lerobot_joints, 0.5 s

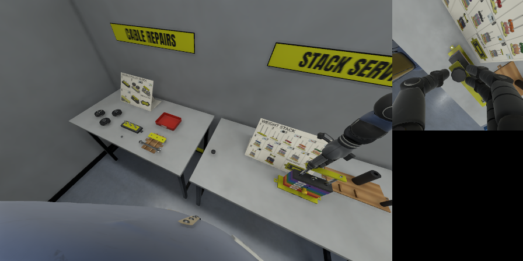R joints 115 55 -127 119 -69 4 -168, 646 -367 289, 0 0 -100, 75 -67 -1, 36, tips 0 -30 177, 15 29 178, -15 29 178. Torso joints 889. Base. Camera 127 26 882, 59 29 -75, 43 -90 -1
{"j1.pos": 114.5, "j2.pos": 55.0, "j3.pos": -126.7, "j4.pos": 118.7, "j5.pos": -69.4, "j6.pos": 4.5, "j7.pos": -168.2, "grip.pos": 24, "thumb_x.pos": 0.0, "thumb_y.pos": -29.9, "thumb_z.pos": 176.8, "index_x.pos": 15.2, "index_y.pos": 28.5, "index_z.pos": 178.1, "middle_x.pos": -15.2, "middle_y.pos": 29.1, "middle_z.pos": 178.4, "t1.pos": 888.7, "forward.pos": 0.0, "left.pos": 0.0, "turn_left.pos": 0.0}

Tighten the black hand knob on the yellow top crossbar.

{"j1.pos": 113.7, "j2.pos": 55.3, "j3.pos": -125.4, "j4.pos": 118.6, "j5.pos": -70.1, "j6.pos": 4.5, "j7.pos": -148.1, "grip.pos": 6, "thumb_x.pos": 0.0, "thumb_y.pos": -11.5, "thumb_z.pos": 171.9, "index_x.pos": 15.2, "index_y.pos": 14.3, "index_z.pos": 175.3, "middle_x.pos": -15.2, "middle_y.pos": 14.2, "middle_z.pos": 174.8, "t1.pos": 888.6, "forward.pos": 0.0, "left.pos": 0.0, "turn_left.pos": 0.0}
